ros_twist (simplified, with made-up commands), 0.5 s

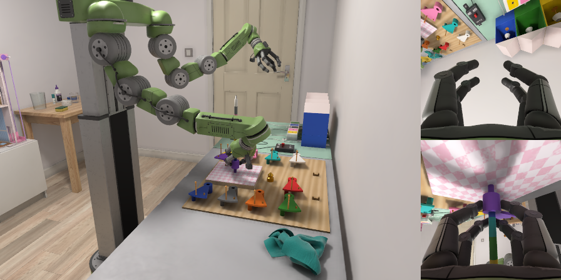R 521 -68 858, -44 59 -68, -81 -59 1, 23, tips 18 -18 146, 18 21 146, -18 5 145, -18 -5 145. L 578 465 1171, 61 -35 -71, 50 87 0, 43, tips 18 30 147, 18 -29 146, -18 -30 147, -18 30 146. Base. Camera 805 -1154 1310, -32 89 -31, 94 33 -1

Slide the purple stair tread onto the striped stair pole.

right_twist: {linear: {x: 0.000, y: -0.001, z: -0.006}, angular: {x: -0.01, y: -0.01, z: 0.00}}
right_gripper: {position: 0.008}
right_thumb: {thumb_x: 0.000, thumb_y: 0.000, thumb_z: 0.000}
right_index: {index_x: 0.000, index_y: 0.000, index_z: 0.000}
right_middle: {middle_x: 0.000, middle_y: 0.000, middle_z: 0.000}
right_ring: {ring_x: 0.000, ring_y: 0.000, ring_z: 0.000}
left_twist: {linear: {x: 0.000, y: 0.000, z: 0.000}, angular: {x: 0.00, y: 0.00, z: 0.00}}
left_gripper: {position: 0.043}
left_thumb: {thumb_x: 0.000, thumb_y: 0.000, thumb_z: 0.000}
left_index: {index_x: 0.000, index_y: 0.000, index_z: 0.000}
left_middle: {middle_x: 0.000, middle_y: 0.000, middle_z: 0.000}
left_ring: {ring_x: 0.000, ring_y: 0.000, ring_z: 0.000}
cmd_vel: {linear: {x: 0.000, y: 0.000}, angular: {z: 0.000}}
